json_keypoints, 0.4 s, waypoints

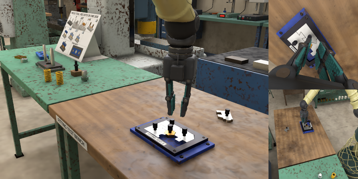R 633 -519 94, 0 -1 -100, 36 -93 1, 22. Camera 11 -863 406, 73 59 -35, 63 -78 -1
{"arm": {"points": [632.8, -518.7, 214.5, 625.3, -499.9, 94.4, 640.2, -538.9, 94.6]}}

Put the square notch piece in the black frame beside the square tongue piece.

{"arm": {"points": [780.8, -570.2, 223.0, 758.6, -551.1, 102.9, 802.8, -590.4, 103.0]}}
